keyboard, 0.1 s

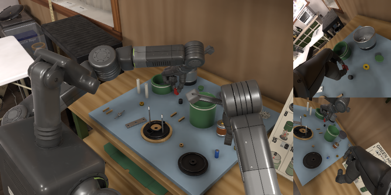R 188 560 586, 0 100 0, 33 0 94, 25, tips 17 19 106, 16 75 108, 6 44 74, -10 40 66, -21 39 59. L 77 673 980, 0 100 0, 62 0 -78, 4, tips 15 -32 124, 16 -59 125, 7 -44 65, -10 -41 57, -22 -40 52. Base. Camera 745, -4 59 81, 100 6 0

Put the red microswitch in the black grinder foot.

L> a8 r14 s15 x4
